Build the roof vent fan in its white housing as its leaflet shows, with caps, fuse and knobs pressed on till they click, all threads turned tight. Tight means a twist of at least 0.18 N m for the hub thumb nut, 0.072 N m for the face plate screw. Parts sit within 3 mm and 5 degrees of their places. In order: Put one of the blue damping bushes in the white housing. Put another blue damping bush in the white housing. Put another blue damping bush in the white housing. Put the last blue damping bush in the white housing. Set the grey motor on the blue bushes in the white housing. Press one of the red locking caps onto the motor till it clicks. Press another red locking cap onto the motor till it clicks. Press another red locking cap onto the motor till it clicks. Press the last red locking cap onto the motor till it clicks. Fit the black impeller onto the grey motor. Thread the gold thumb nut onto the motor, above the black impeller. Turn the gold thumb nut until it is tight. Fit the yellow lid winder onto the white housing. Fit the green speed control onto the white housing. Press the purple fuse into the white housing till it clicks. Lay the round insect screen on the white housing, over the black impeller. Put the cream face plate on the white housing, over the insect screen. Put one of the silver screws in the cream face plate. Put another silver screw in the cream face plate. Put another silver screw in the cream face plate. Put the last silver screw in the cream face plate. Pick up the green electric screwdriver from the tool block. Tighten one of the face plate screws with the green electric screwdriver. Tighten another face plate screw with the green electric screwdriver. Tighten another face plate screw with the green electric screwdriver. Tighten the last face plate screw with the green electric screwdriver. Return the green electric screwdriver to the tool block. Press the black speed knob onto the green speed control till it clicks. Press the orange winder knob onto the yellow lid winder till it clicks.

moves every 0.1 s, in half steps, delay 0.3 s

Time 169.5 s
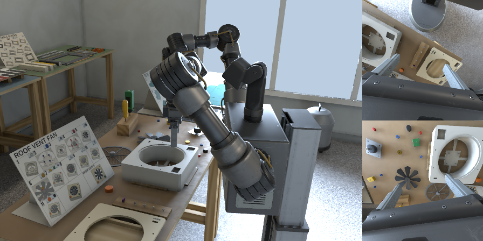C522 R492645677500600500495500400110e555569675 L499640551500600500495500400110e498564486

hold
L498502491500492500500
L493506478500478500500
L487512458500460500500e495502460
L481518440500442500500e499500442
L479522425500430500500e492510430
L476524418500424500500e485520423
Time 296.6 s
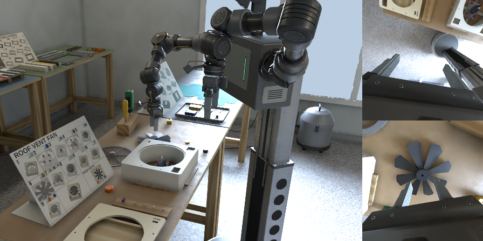C522 R470702712499600500463500593054e478593759 L529608537500600500528500596110e581528504

R500548500
R502534500
R502518500
hold
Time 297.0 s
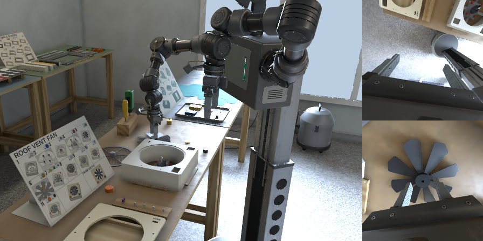C522 R470713712501600500463500593054e476600756 L529608537500600500528500596110e581528504

hold
R500500500500500500460
R500500500500500500460
R500500500500500500460
R500500500500500500460
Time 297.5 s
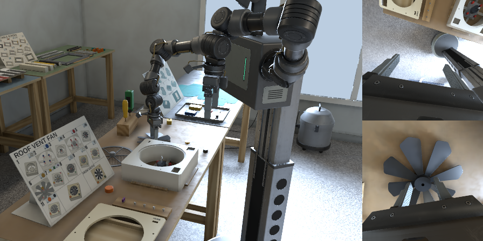C522 R470716712500600500463500593054e476601755 L529608537500600500528500596110e581528504

hold
hold
R500500500500500500515
hold
hold
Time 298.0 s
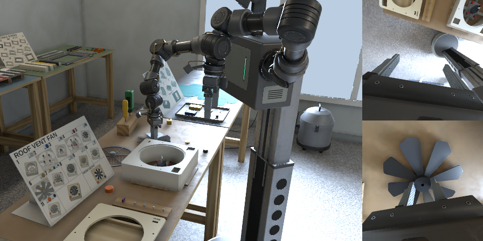C522 R470716712500600500463500593039e476602755 L529608537500600500528500596110e581528504

hold
hold
hold
R500490500e498490500
R500476500e499478506
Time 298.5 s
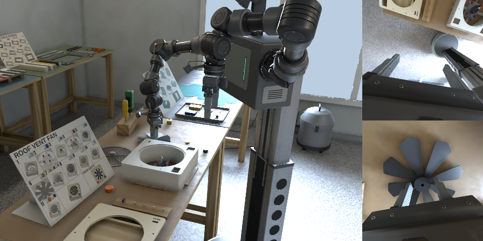C522 R470716712500600500463500593054e476602755 L529608537500600500528500596110e581528504

R500458500
R500442500
R500438498
R502450500
R500470500
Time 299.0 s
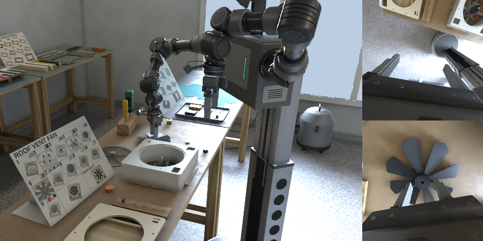C522 R470710712500600500463500593054e477596757 L529608537500600500528500596110e580527504

R498486500
hold
R500500500
hold
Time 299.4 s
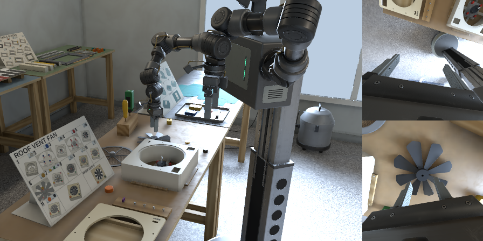C522 R470701712500600500463500593054e478592759 L529608537500600500528500596110e580527504

R500504500
R500520500
R500540500
R500556500
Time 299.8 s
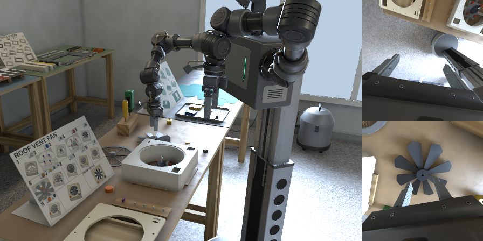C522 R470701712500600500463500593054e478593759 L529608537500600500528500596110e580527504

R500560500
R502550500
R502534500
R500516500
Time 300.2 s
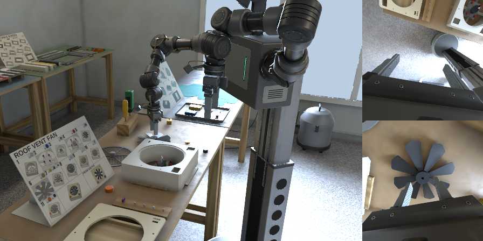C522 R470709712501600500463500593054e477599756 L529608537500600500528500596110e580527504

hold
R500500500
R500500500500502502460
R500500500500502502460
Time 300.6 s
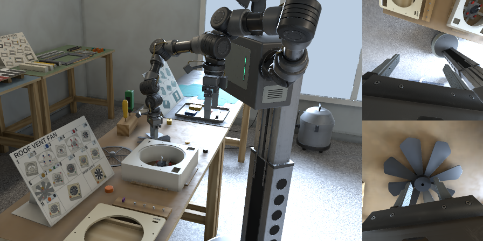C522 R470716712500600500463500593054e476601755 L529608537500600500528500596110e580527504

R500500500500500500460
R500500500500500500460
R500500500500500500460
hold
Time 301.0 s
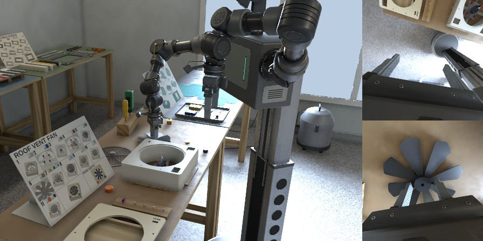C522 R470716712500600500464500593045e477601755 L529608537500600500528500596110e580527504

hold
hold
R500476498e497480503
R501448494
R509416479
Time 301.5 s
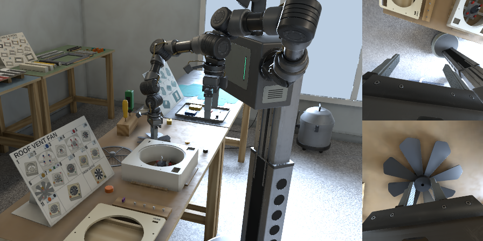C522 R470716712500600500464500593039e477601755 L529608537500600500528500596110e580527504

R519400463500498498500
R527400437
R534412409e453464438
R534440389e436474397
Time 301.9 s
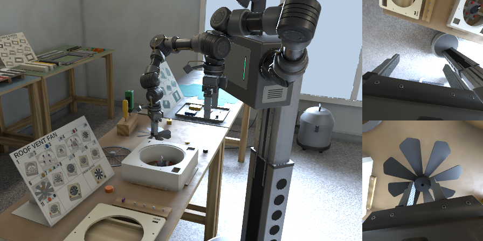C522 R472701708500600500463500593039e476593757 L529608537500600500528500596110e580527504

R528462373500502500500
R523482366
R519490365
R517496364500500498500
